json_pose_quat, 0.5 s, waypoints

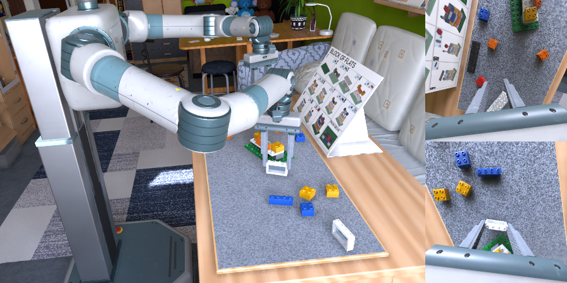R 590 -281 51, 0 0 -100, -91 42 0, 62. L 621 125 124, 0 0 -100, -92 -40 0, 43. Base. Camera 359 -1202 630, 4 88 -47, 100 -8 -6
{"right": {"position": [0.590, -0.281, 0.051], "rotation": [0.000, 0.538, -0.843, -0.001], "gripper": 0.062}, "left": {"position": [0.621, 0.125, 0.124], "rotation": [0.000, -0.837, 0.547, -0.001], "gripper": 0.043}, "base": [0.000, 0.000, 0.000]}

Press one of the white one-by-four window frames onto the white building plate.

{"right": {"position": [0.590, -0.281, 0.071], "rotation": [-0.002, 0.542, -0.841, -0.002], "gripper": 0.053}, "left": {"position": [0.622, 0.125, 0.123], "rotation": [0.002, -0.835, 0.550, 0.000]}, "base": [0.001, 0.000, 0.000]}
